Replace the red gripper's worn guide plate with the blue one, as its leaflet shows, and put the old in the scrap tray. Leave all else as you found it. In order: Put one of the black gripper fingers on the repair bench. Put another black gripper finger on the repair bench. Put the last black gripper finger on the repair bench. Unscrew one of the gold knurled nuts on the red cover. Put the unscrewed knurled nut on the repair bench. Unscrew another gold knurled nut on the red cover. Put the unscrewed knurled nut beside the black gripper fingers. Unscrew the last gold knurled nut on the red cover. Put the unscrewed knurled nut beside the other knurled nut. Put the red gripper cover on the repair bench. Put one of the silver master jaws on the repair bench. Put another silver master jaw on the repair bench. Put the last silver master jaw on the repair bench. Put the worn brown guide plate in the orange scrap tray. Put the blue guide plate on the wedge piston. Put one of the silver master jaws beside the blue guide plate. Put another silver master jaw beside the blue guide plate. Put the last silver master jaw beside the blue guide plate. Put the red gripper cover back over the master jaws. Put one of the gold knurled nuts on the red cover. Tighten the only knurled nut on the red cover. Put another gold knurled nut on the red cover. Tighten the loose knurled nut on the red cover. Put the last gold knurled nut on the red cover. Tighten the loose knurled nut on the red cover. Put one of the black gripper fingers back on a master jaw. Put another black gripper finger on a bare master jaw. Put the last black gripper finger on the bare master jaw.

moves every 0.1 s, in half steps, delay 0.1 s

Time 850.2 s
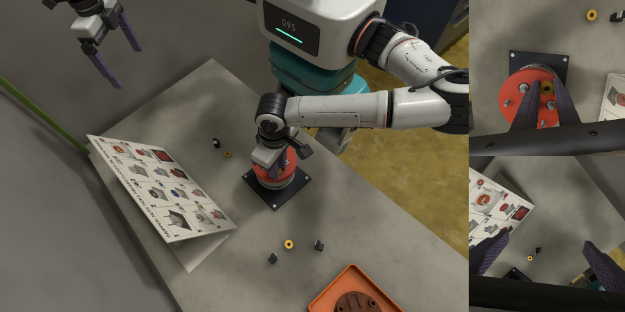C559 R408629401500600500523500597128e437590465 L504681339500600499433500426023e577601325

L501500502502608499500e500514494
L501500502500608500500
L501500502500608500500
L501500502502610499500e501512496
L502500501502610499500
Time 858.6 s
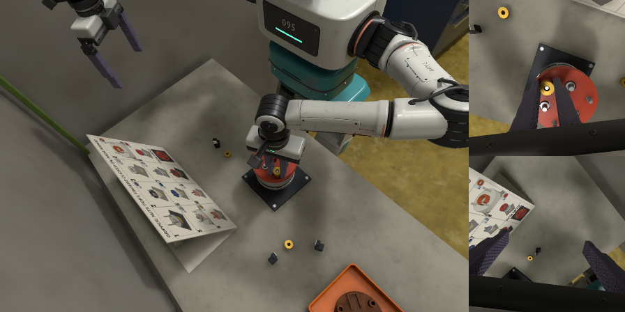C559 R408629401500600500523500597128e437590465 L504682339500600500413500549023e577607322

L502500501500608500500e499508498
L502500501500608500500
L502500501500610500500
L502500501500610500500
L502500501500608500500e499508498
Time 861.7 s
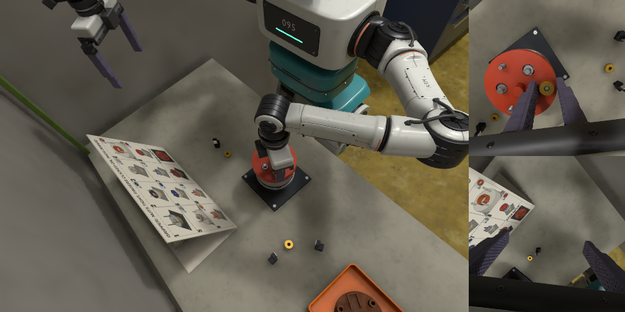C559 R409629401500600500523500597128e437590465 L504682339500600500533500405033e576618319

L500500500500392500500
L500500500500392500500
L501500502500392500500e505486503
L500500500500392500500
L500498500500392500500
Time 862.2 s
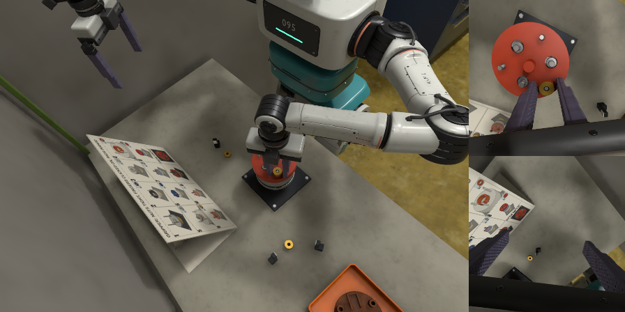C559 R409629401500600500523500597128e437590465 L504682339500600500598500480033e577616320

L500500500500392500500
L500500500500392500500e505486503
L500500500500392500500
L500500500498392501500
L500500500498392501500
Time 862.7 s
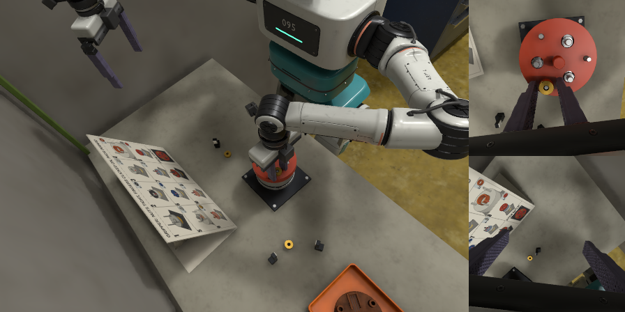C559 R409629401500600500523500597128e437590465 L504682339500600500574500568033e577613321

L500500500500392500500e501488504
L500500500500392500500
L498498501500392500500
L500500500500392500500
L500500500500392500500e503482505
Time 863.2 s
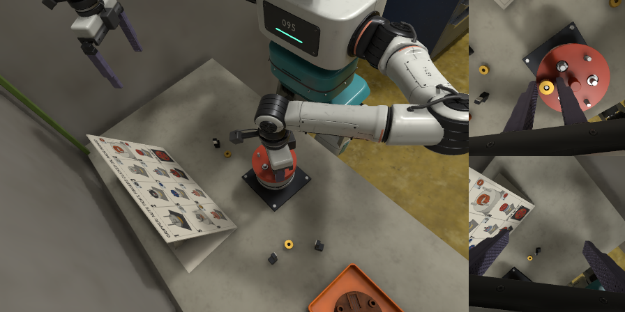C559 R409629402500600500523500597128e437591465 L504682339500600500479500598033e577610321

L500500500498392501500
L500500500498392501500
L500500500500392500500
L500500500500392500500
L500500500500392500500e500482506
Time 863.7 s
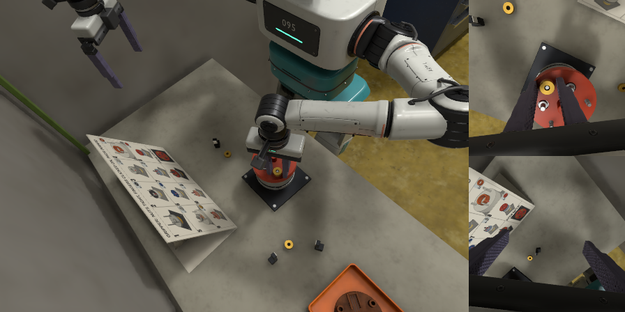C559 R409629401500600500523500597128e437590465 L504682339500600500402500521033e577607323

L500500500500392500500
L500500500500392500500
L500500500500392500500
L500498500500396500500e498480509
L500500500500430500500
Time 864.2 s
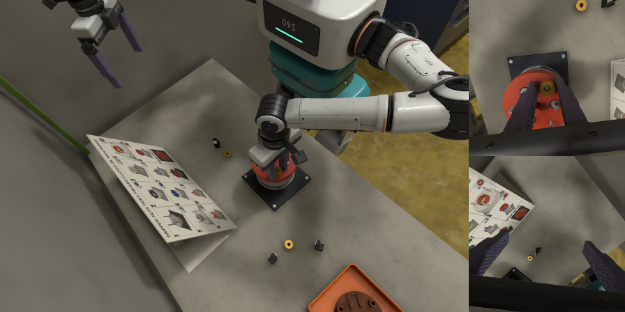C559 R409629401500600500523500597128e437590465 L504682339500600500425500434033e577603324

L500500500500472500500
hold
L500500500500502500467
hold
hold
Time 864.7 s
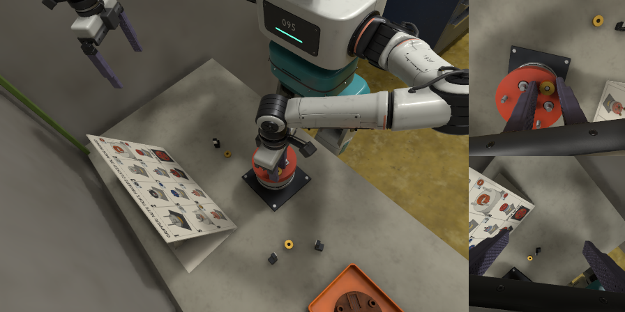C559 R409629401500600500523500597128e437590465 L504682339500600500450500414033e577601325

L500500500500500500500
hold
hold
L501500502500502500500
L501500502500538500500
L501500502500582500500
